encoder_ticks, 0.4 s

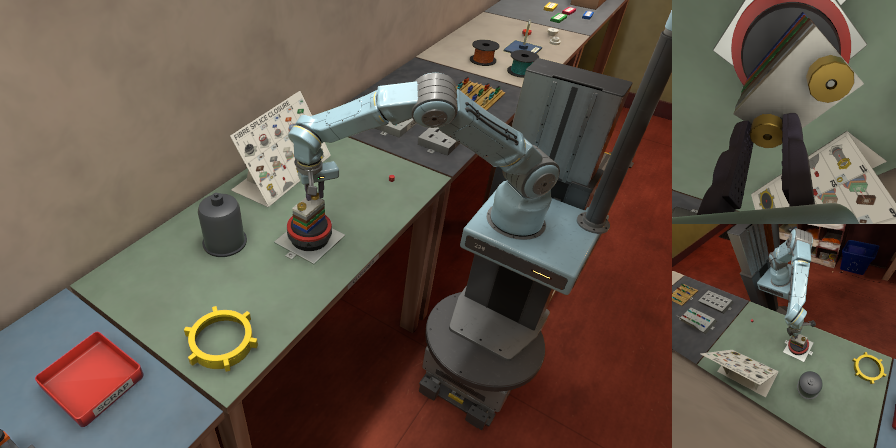R joints 34 47 -31 81 7 70 34, 428 -468 150, 0 0 -100, 82 -57 0, 24. Torso joints 518. Camera 1303 264 1040, -61 -45 -66, -60 80 0
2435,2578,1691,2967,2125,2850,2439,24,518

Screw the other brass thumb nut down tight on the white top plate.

2362,2624,1524,2972,2242,2909,2905,0,518
